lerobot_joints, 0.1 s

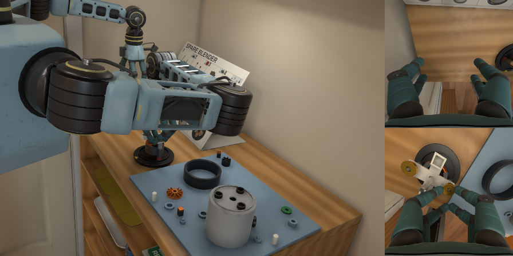R joints 79 26 -87 100 -100 90 -28, 439 -47 96, 0 0 -100, 20 -98 0, 17, tips 18 -16 130, 19 17 131, -19 6 127, -19 -6 127. L joints 105 34 -112 68 -73 82 -77, 584 234 160, 0 0 -100, -31 -95 1, 91, tips 18 53 131, 19 -54 131, -19 -53 131, -19 53 131. Torso joints 758. Base. Camera -208 -672 577, 71 55 -44, 65 -75 10
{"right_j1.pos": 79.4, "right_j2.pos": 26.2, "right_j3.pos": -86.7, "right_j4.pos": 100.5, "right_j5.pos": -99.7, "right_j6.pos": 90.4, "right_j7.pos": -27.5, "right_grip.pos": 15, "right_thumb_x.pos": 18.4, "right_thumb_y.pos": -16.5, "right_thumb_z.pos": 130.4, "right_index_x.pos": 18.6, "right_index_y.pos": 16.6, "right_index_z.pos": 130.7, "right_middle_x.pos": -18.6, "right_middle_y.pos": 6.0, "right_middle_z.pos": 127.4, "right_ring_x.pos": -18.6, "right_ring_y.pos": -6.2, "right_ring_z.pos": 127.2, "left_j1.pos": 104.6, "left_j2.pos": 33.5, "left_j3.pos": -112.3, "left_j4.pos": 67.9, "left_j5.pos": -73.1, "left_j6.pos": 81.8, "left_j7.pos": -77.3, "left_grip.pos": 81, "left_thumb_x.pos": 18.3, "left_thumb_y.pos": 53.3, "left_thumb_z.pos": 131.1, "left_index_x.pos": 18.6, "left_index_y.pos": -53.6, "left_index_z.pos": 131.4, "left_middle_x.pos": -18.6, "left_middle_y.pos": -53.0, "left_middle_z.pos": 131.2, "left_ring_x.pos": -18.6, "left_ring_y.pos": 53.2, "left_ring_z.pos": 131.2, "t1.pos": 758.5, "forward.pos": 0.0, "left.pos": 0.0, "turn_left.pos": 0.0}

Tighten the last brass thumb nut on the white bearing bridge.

{"right_j1.pos": 79.2, "right_j2.pos": 26.0, "right_j3.pos": -86.6, "right_j4.pos": 100.4, "right_j5.pos": -99.9, "right_j6.pos": 90.4, "right_j7.pos": -23.9, "right_grip.pos": 2, "right_thumb_x.pos": 18.5, "right_thumb_y.pos": -7.1, "right_thumb_z.pos": 127.3, "right_index_x.pos": 18.6, "right_index_y.pos": 0.5, "right_index_z.pos": 124.5, "right_middle_x.pos": -18.6, "right_middle_y.pos": -0.3, "right_middle_z.pos": 124.6, "right_ring_x.pos": -18.6, "right_ring_y.pos": -0.9, "right_ring_z.pos": 124.8, "left_j1.pos": 104.6, "left_j2.pos": 33.5, "left_j3.pos": -112.3, "left_j4.pos": 67.9, "left_j5.pos": -73.1, "left_j6.pos": 81.8, "left_j7.pos": -77.3, "left_grip.pos": 81, "left_thumb_x.pos": 18.3, "left_thumb_y.pos": 53.3, "left_thumb_z.pos": 131.1, "left_index_x.pos": 18.6, "left_index_y.pos": -53.6, "left_index_z.pos": 131.4, "left_middle_x.pos": -18.6, "left_middle_y.pos": -52.7, "left_middle_z.pos": 131.6, "left_ring_x.pos": -18.6, "left_ring_y.pos": 52.9, "left_ring_z.pos": 131.5, "t1.pos": 758.5, "forward.pos": 0.1, "left.pos": 0.0, "turn_left.pos": 0.0}
